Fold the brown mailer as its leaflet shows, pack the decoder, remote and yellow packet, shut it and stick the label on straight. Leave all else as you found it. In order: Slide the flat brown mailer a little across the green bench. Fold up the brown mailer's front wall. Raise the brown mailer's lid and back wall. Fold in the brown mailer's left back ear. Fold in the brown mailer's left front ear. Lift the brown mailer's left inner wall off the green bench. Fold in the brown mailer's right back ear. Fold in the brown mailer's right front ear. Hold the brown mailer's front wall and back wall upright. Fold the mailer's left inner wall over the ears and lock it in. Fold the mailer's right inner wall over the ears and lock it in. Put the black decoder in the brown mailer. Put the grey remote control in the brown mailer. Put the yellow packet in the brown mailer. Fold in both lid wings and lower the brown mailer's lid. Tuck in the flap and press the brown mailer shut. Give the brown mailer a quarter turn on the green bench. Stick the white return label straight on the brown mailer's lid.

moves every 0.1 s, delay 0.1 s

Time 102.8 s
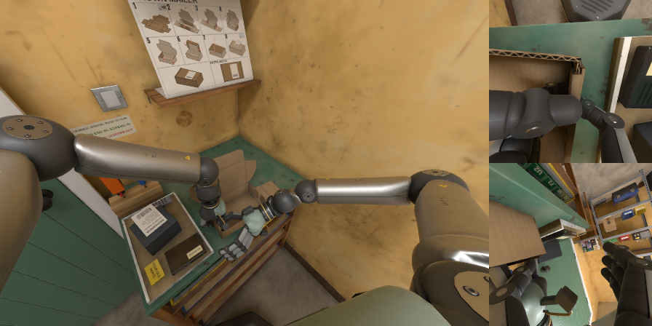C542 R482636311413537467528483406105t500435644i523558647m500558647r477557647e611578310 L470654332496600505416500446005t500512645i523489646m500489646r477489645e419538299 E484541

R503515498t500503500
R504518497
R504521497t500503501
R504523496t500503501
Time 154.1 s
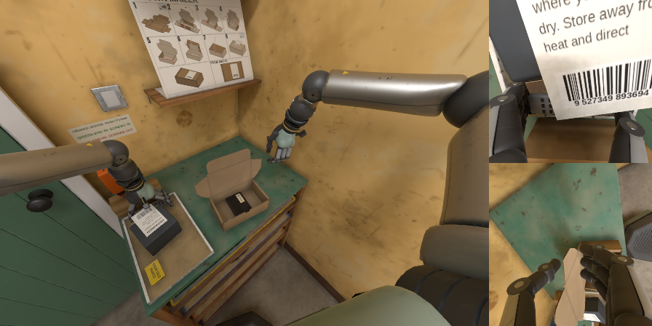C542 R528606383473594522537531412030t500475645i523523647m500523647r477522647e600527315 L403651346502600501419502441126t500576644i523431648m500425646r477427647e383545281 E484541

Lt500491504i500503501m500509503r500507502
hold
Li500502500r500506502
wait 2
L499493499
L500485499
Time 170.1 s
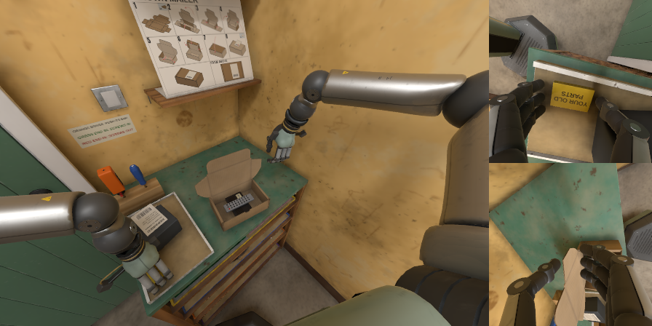C542 R528606383473594522537531412030t500475645i523523647m500523647r477522647e600527316 L428651291502600497424503564080t500550645i523452647m500452647r477452647e369542264 E484541

hold
hold
hold
hold
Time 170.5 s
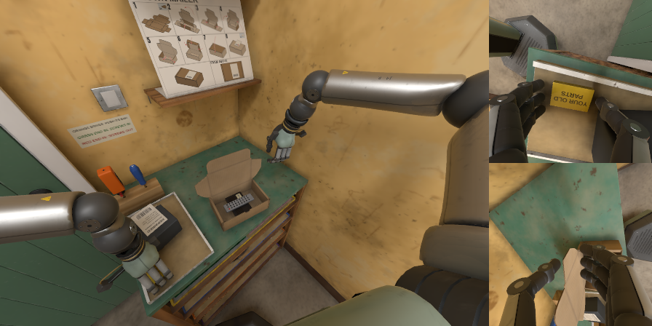C542 R528606383473594522537531412030t500475645i523523647m500523647r477522647e600527316 L428651291503600497424504565080t500550645i523452647m500452647r477452647e369542264 E484541

hold
Lt500496500i500502500m500501500r500501500
L500500499t500493500i500505500m500504500r500504500
Lt500494500
Lt500496500i500505500m500504500r500504500
L500500498i500505500m500505500r500505500
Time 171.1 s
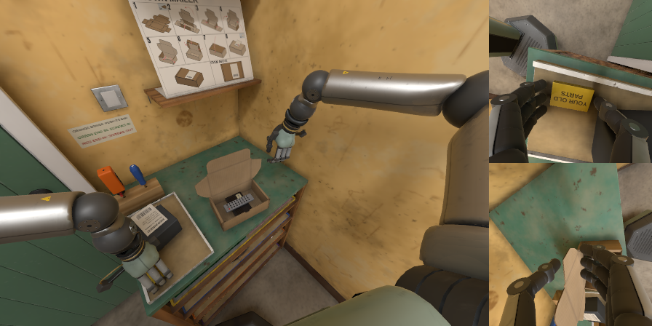C542 R528606383473594522537531412030t500475645i523523647m500523647r477522647e600527315 L428651291502600497424504565071t500546645i523458647m500457647r477457647e369542264 E484541

hold
Lt500497500m500504500r500504500
Lt500499500i500501500m500500499r500500499
Lt500496500i500502500m500502500r500502500
Lt500492500i500504500m500503500r500503500
Lt500490499i500505499m500504500r500505500
Lt500490499m500505499
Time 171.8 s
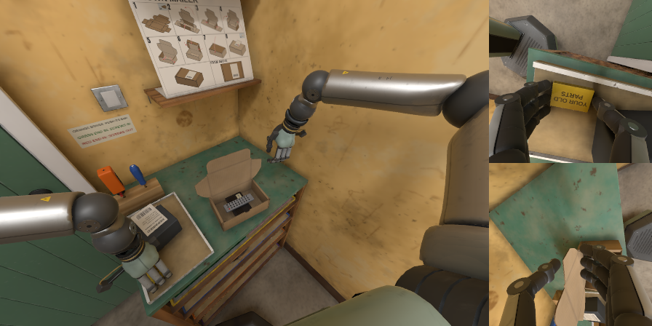C542 R528606383473594522537531412030t500475645i523523647m500523647r477522647e600527315 L428651291502600497424504565063t500542645i523463647m500461647r477462647e369542264 E484541

Lt500499500i500498500m500499500r500499500
Lt500501500i500496500
Lr500497500
hold
Li500502500m500502500r500502500
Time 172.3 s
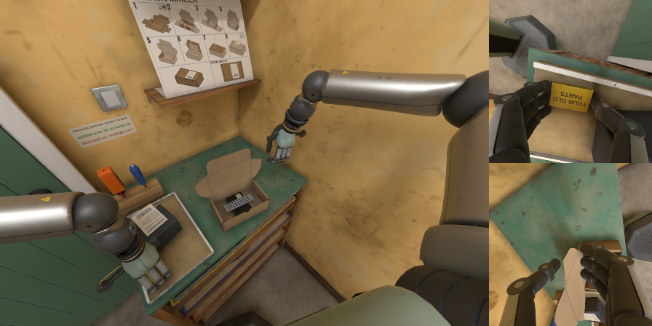C542 R528606383473594522537531412030t500475645i523523647m500523647r477522647e600527316 L428651291503600497424504565063t500541645i523460646m500460647r477461647e369542264 E484541

Li500505500m500505500r500505500
hold
Li500505500m500499500r500505500
Li500505500m500499500r500504500
Lt500496500i500501500m500502500r500501500
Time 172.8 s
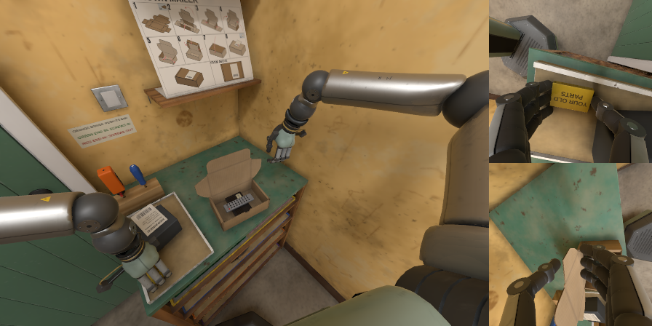C542 R528606383473594522537531412030t500475645i523523647m500523647r477522647e600527316 L428651291503600497424504565063t500541645i523464646m500461647r477466647e369542264 E484541

Lt500493500i500502500m500504500r500501500
Lt500490499i500503499m500506499r500502499
hold
Lt500490499i500505499m500506499r500503499
Li500506500r500502500
Lm500507500
hold
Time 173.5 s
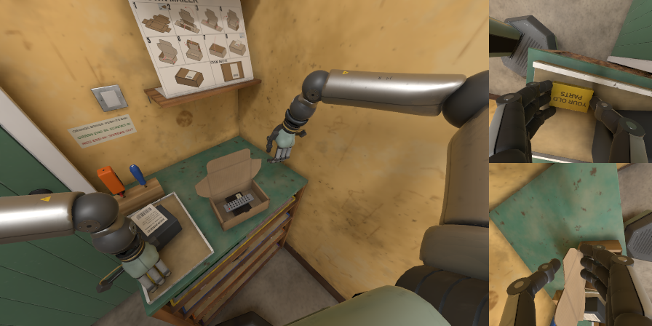C542 R528606383473594522537531412030t500475645i523523647m500523647r477522647e600527315 L428651291502600497424504565060t500539645i523465647m500462647r477470646e369542264 E484541

hold
L500493499
L500485499
L500473499
L500464499
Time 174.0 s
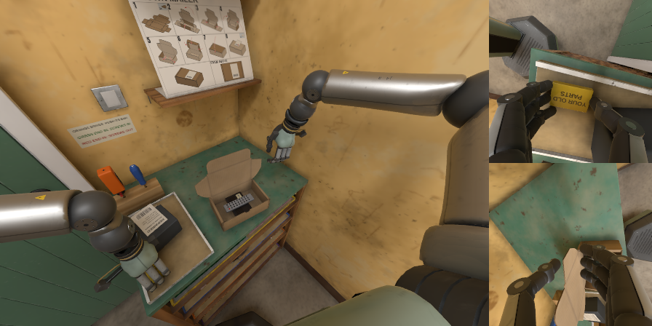C542 R528606383473594522537531412030t500475645i523523647m500523647r477522647e600527315 L428644291503600497424504565060t500539645i523464647m500461647r477470646e369539262 E484541

L501460499
L503461501500497500500e502477491
L515468511500488500500e512478507
L529477523500478500500e523483526
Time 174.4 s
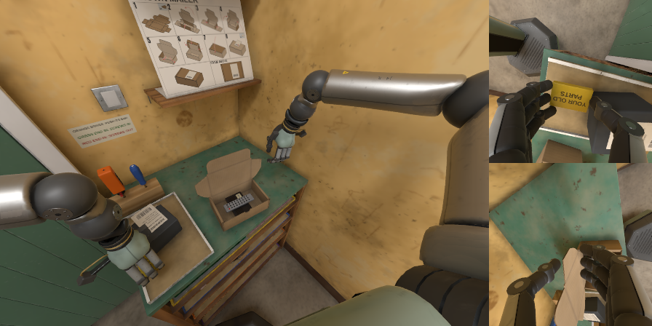C542 R528606383473594522537531412030t500475645i523523647m500523647r477522647e600527316 L431628293503600498419504558060t500539645i523464647m500461647r477470646e370529260 E484541

L538486532500474500500e529488536
L540492536501475500500
L540496536501477500500
L539498535501477499500
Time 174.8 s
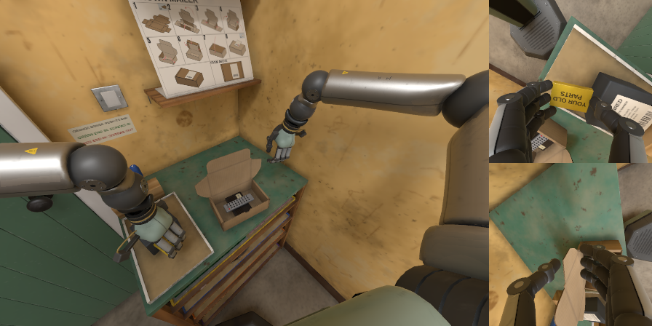C542 R528606383473594522537531412030t500475645i523523647m500523647r477522647e600527315 L448624308503600499403503525060t500539645i523464647m500461647r477470646e384526275 E484541

L539500535501477499500
L539500536502478500500e541504531
L539501536502479500500e541504527
L539502536501478499500e543507525
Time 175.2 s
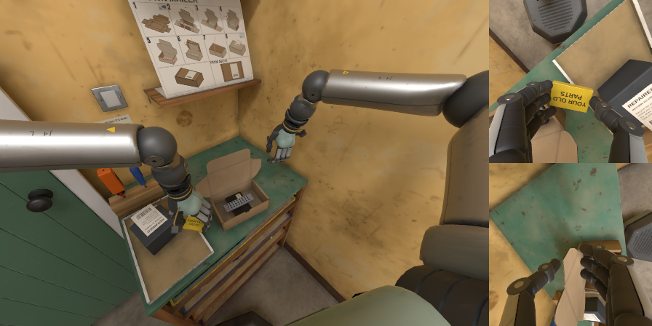C542 R528606383473594522537531412030t500475645i523523647m500523647r477522647e600527315 L465625324503600502400503491060t500539645i523464647m500461647r477470646e402527289 E484541

L538504535501478499500
L538504536502479500500
L537506535502480500500
L536508535501480499500
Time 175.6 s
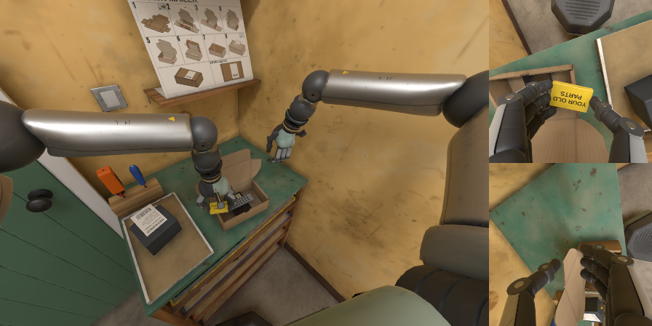C542 R528606383473594522537531412030t500475645i523523647m500523647r477522647e600527315 L482627340502600503409503460060t500539645i523464647m500461647r477470646e422532298 E484541

L534515533501480499500
L528522529502483500500
L515526518502490500500
L502528507e511517503
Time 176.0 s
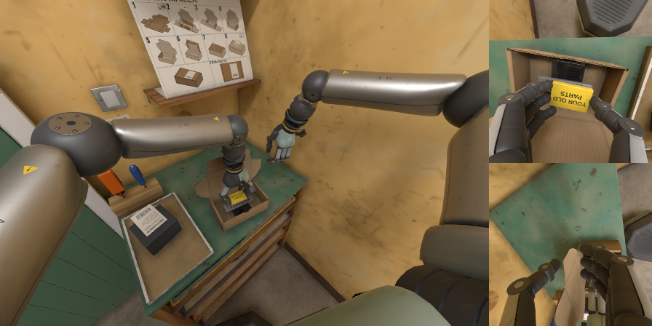C542 R527606383473594522537531412030t500475645i523523647m500523647r477522647e599526315 L494636352501600504421503439060t500539645i523464647m500461647r477470646e440542302 E484541

L496527501
L496523499
L498516499
L500510500t500494499i500505499m500506499
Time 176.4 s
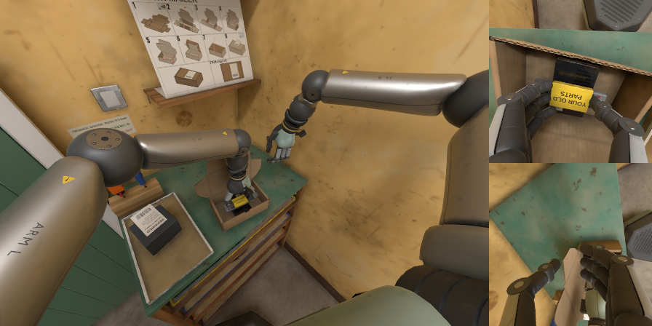C542 R527606383473594522537531412030t500475645i523523647m500523647r477522647e600526315 L494646353502600504421504439060t500539645i523464647m500461647r477470646e441547303 E484541

Lt500498500i500502500m500502500
L499504498t500500501i500499500m500499500
Lt500500501r500499500
Lt500501500i500499500m500499500r500498500
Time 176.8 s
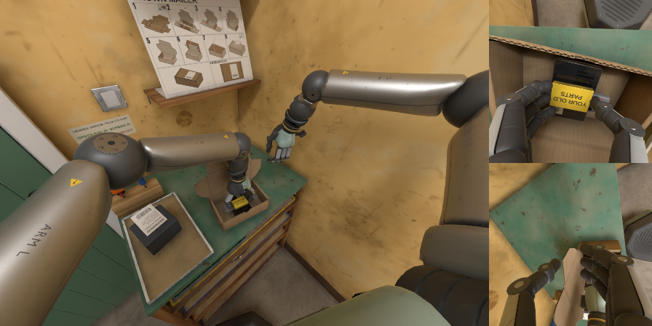C542 R527606383473594522537531412030t500475645i523523647m500523647r477522647e599527316 L494647353501600504421504439062t500540645i523463647m500460647r477470646e442548303 E484541

Li500499500m500499500
Lt500504500i500497500m500497500r500496500
Lt500508500i500492500m500493500r500491500
Lt500513501i500491500m500491500r500486501
